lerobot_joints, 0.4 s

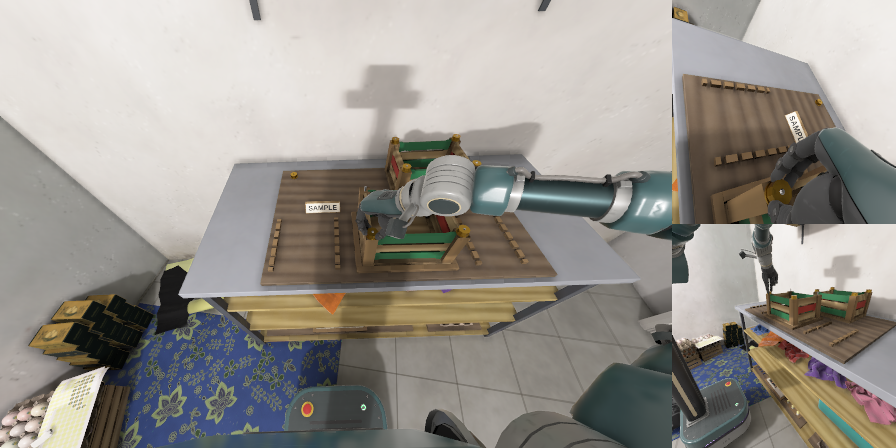R joints 112 60 -118 128 75 -43 29, 449 -116 963, 1 0 -100, 70 71 1, 17, tips 14 31 124, 24 61 125, 6 64 125, -10 41 58, -21 40 53. Torso joints 673. Base. Camera 128 -30 1391, 63 0 -77, -2 -100 -2
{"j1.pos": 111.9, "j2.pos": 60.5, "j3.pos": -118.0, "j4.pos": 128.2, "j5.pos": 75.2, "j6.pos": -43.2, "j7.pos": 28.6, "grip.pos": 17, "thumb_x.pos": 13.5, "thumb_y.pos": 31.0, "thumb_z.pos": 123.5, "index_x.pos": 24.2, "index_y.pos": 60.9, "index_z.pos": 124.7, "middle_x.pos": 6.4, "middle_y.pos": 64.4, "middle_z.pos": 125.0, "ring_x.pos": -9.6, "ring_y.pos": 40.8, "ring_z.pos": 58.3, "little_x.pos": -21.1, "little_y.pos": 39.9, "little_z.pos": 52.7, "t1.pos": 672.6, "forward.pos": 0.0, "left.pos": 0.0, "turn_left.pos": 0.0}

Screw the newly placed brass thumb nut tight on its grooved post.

{"j1.pos": 110.8, "j2.pos": 58.9, "j3.pos": -116.2, "j4.pos": 131.8, "j5.pos": 62.9, "j6.pos": -51.4, "j7.pos": 51.5, "grip.pos": 1, "thumb_x.pos": 19.4, "thumb_y.pos": 64.0, "thumb_z.pos": 108.6, "index_x.pos": 21.5, "index_y.pos": 47.6, "index_z.pos": 119.6, "middle_x.pos": 5.6, "middle_y.pos": 46.5, "middle_z.pos": 117.0, "ring_x.pos": -9.6, "ring_y.pos": 41.5, "ring_z.pos": 56.9, "little_x.pos": -21.0, "little_y.pos": 40.9, "little_z.pos": 51.7, "t1.pos": 672.7, "forward.pos": 0.2, "left.pos": 0.0, "turn_left.pos": 0.0}
